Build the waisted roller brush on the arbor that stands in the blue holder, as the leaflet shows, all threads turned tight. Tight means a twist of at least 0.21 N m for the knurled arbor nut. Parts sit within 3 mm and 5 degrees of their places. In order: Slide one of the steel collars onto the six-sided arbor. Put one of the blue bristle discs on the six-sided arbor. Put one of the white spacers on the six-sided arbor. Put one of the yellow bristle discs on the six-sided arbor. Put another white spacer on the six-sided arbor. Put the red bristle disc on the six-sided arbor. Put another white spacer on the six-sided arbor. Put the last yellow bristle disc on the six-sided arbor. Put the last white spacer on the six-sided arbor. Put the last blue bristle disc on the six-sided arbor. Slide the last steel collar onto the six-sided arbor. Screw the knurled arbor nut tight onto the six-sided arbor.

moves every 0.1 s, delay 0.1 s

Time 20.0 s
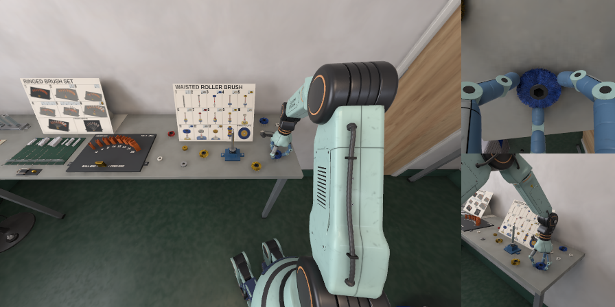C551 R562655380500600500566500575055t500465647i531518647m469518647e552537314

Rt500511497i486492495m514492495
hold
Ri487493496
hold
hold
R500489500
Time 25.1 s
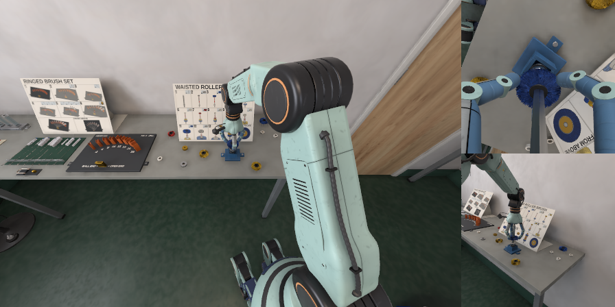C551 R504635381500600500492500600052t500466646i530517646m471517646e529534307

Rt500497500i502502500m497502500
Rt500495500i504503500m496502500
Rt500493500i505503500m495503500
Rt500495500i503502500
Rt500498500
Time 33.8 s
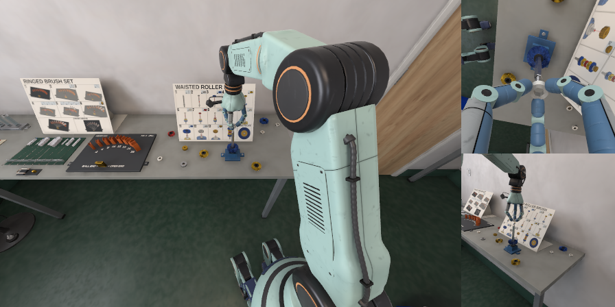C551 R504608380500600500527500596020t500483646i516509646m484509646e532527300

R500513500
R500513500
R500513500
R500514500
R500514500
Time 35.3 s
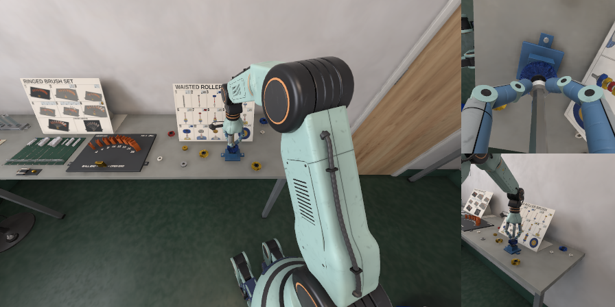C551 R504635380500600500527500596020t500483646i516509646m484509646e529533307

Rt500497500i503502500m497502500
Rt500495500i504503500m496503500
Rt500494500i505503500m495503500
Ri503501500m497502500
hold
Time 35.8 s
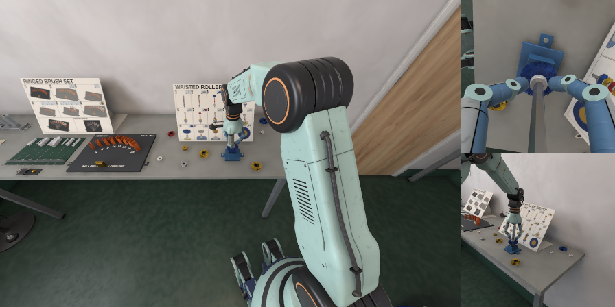C551 R504635380500600500527500596032t500477646i521512646m479512647e529534307

hold
hold
R500490500t500487500i510506500m489506500
R500478500t500484500i513508500m487507500
R500466500
R500459500
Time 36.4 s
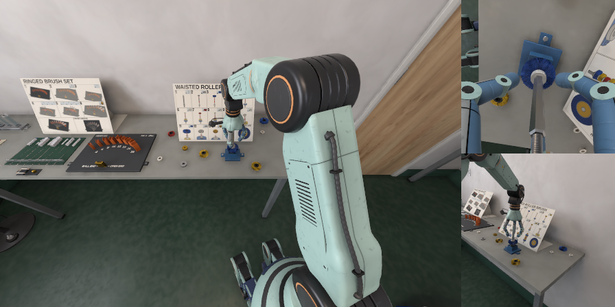C551 R504628380500600500527500596056t500463646i531518646m470518647e530532305

R500452500
R503450498
R514456491
R527469483499499500500
R537488476
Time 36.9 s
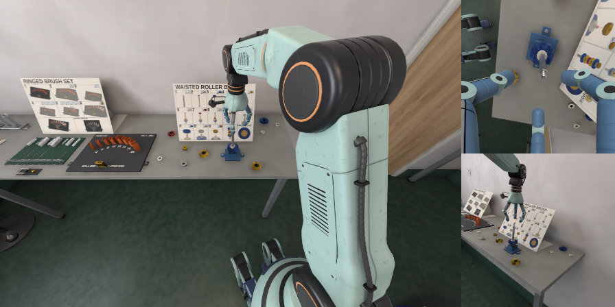C551 R508604377500600500527500596064t500460646i535520646m466520647e533525298

R541508474500498500500
R539524476500497500500
R534535479
R525543484499498499500
R518549488500497499500
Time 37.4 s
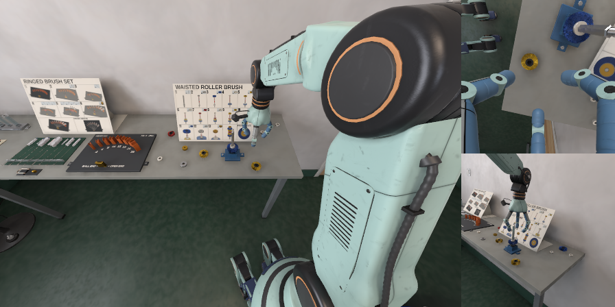C551 R528614365499600500524500597064t500460646i535520646m466520647e540517286

R513552491
R509550494500498500500
R505546496
R503540498500499500500
R501531499
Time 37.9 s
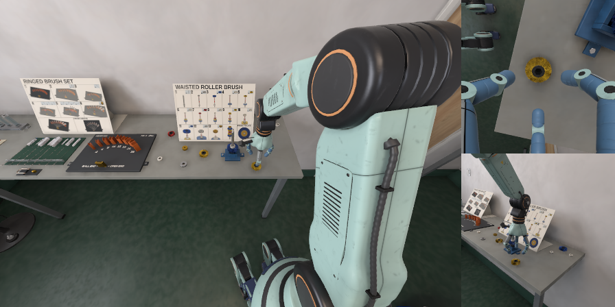C551 R533641361500600500520500598064t500460646i535520646m466520647e541522294

R500522500
R500511500
hold
R500500500
hold
R500501500
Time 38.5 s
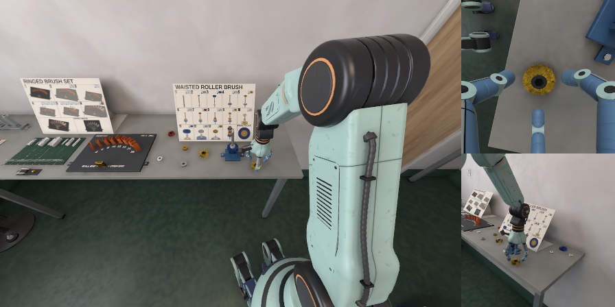C551 R533649361500600500520500598064t500460646i535520646m466520647e540525300

R500504500
R500508500
R499510500
R499511500
R500509500
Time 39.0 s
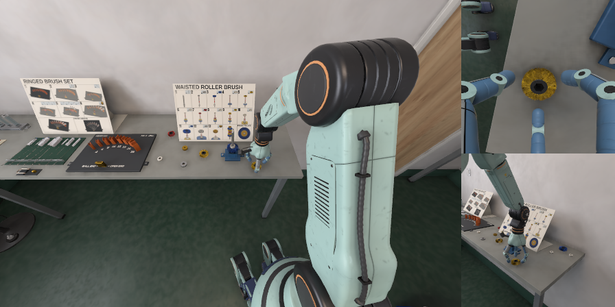C551 R533652361500600500520500598064t500460646i535520646m466520647e540527301

R500507500
hold
R500501500
Rt500505500i495497500m505497500
Rt500511500i490494500m510494500
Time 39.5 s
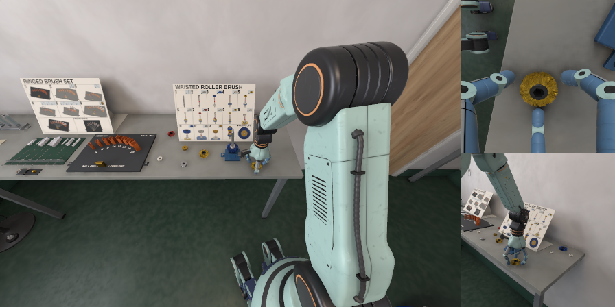C551 R533655361500600500520500598064t500460646i535520646m466520647e539528303

Rt500511500i490494500m510494500
Rt500501501i499499500m501499500
Rt500503499i495497498m506497498
Rt500507498i490494496m511494496
Rt500512496i485492494m515491494
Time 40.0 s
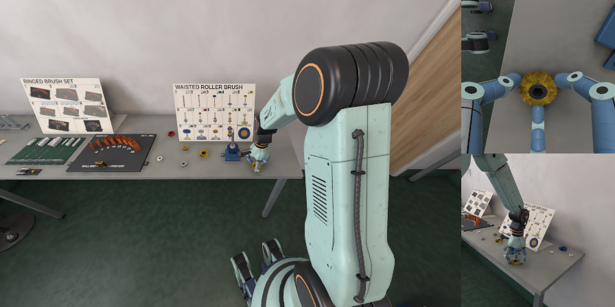C551 R533655361500600500520500598045t500469646i527515646m474515646e539528303

Ri486493495
Rm513493495
hold
Ri488492496
R500499500
R500490500
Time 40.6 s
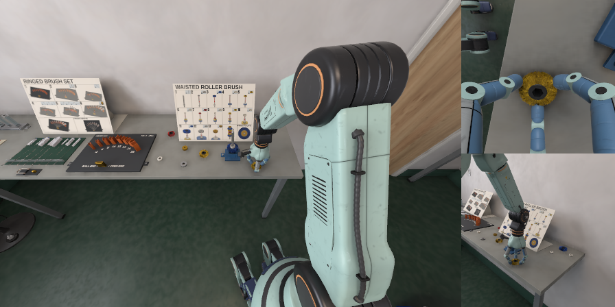C551 R533655361500600500520500598043t500470646i525515646m475514646e539528303

R500478501
R500467501500501500500
R499460501500503500500
R497453502500505500500
R495448503500506499500
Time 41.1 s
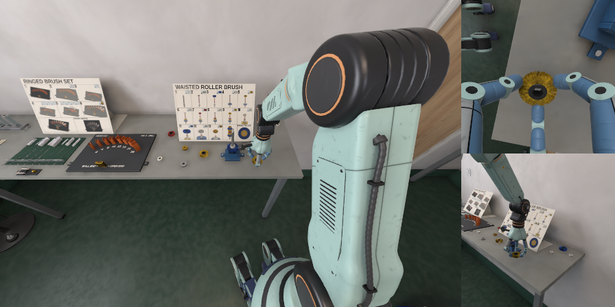C551 R533641361500600500522500598043t500470646i526514646m475514646e540522296

R492446505499507499500
R487448508499508500500
R480452513500508500500
R474458517500508500500
R467465521499507500500
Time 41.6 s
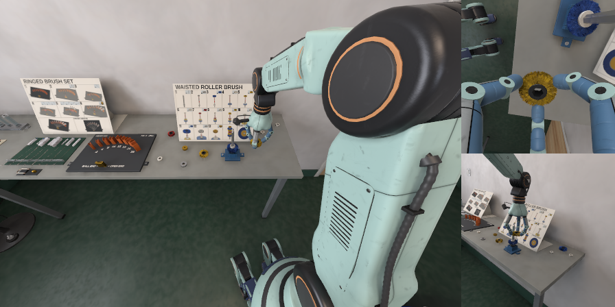C551 R527613365500600501534499594043t500470646i526514646m475514646e540517286

R463473524499506500500
R464481524500505500500
R467487521500504500500
R474492517
R481495512500501501500
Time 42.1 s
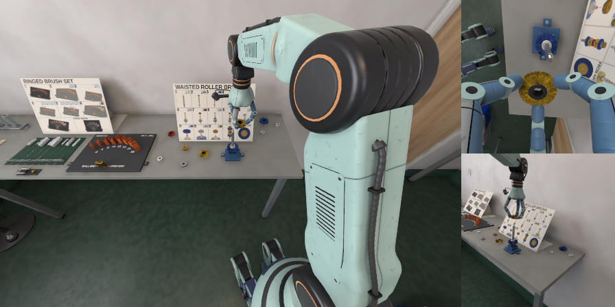C551 R509599377501600500544500590043t500470646i526514646m475514646e534523295

R490498506
R497499502
hold
hold
R500507500501499500500
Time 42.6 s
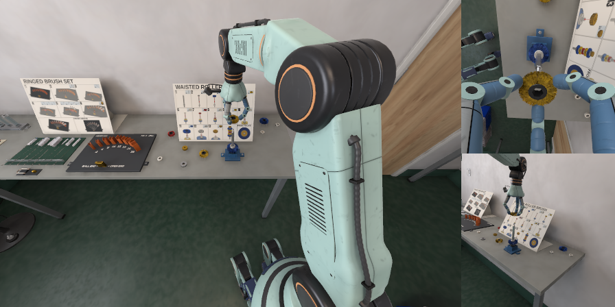C551 R504597380500600500545500589043t500470646i526514646m475514646e532526299

R501515501500498500500
R501519501500497500500
R501520501500496500500
R500517500
R500514500
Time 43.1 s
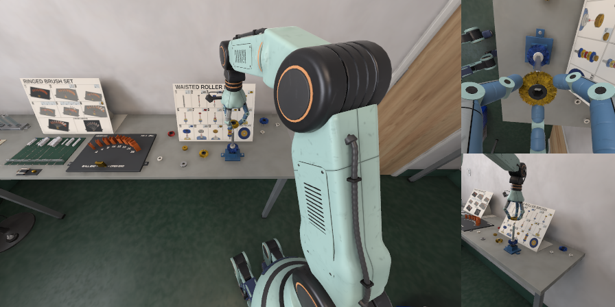C551 R504605381500600500541500591043t500470646i526514646m475514646e532527300

R500513500
R500513500
R500512500
R500512500
R500514500
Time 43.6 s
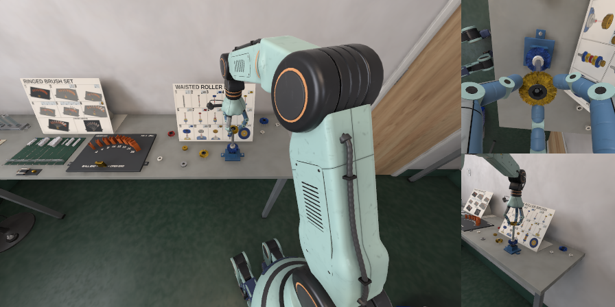C551 R504612381500600500541500591043t500470646i526514646m475514646e531528301

R500516500
R500519500
R500523500
R500526499
R500527499
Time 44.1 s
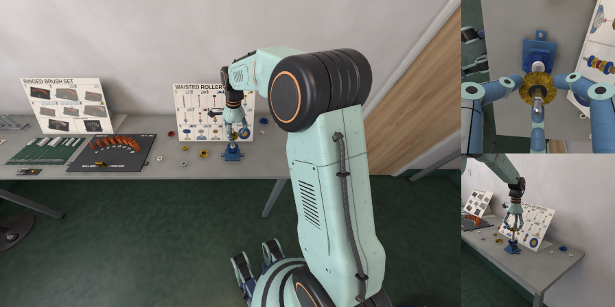C551 R504622381500600500541500591043t500470646i526514646m475514646e530530303

R500523500
R500519500
R501514500
R501509500t500507498i490494496m510495496
R500504500t500502499i496498499m503498499
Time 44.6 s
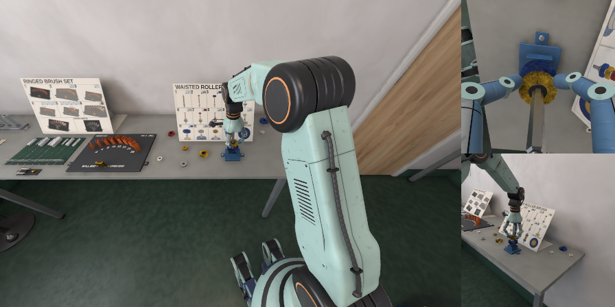C551 R505634380500600500541500591043t500470646i526514646m475514646e529533307

Rt500499500i501501500m499501500
R500500500t500497500i503502500m497502500
Rt500495500i504503500m496503500
Rt500496500i503502500
Rt500498500i503502500m496502500
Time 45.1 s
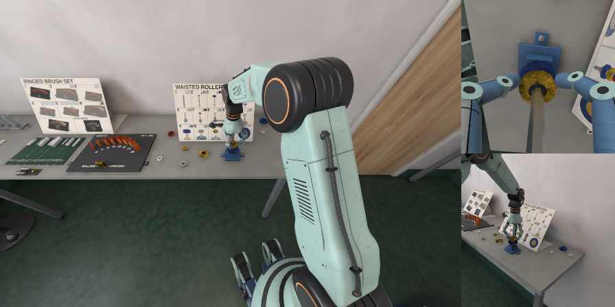C551 R505635381500600500541500591049t500466646i528516646m472516646e529534307

Rt500499500
Rm498501500
hold
hold
R500491500
R500481500
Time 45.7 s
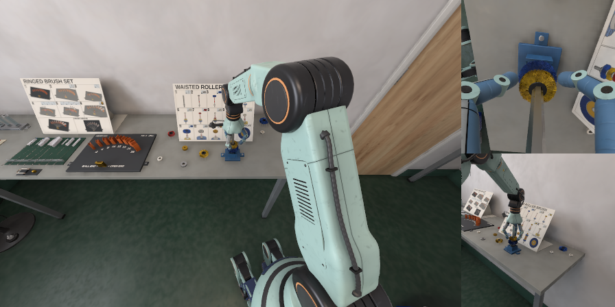C551 R505635381500600500541500591056t500464646i531518646m469518646e529534307

R500473500
R500467500
R500461500
R500456500
R501456496
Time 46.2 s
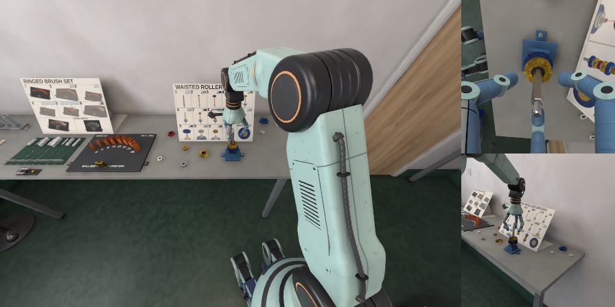C551 R505619380500600500541500591057t500464646i531518646m469518646e531529302

R503459490
R506472482
R509483477
R508493479
R506497483
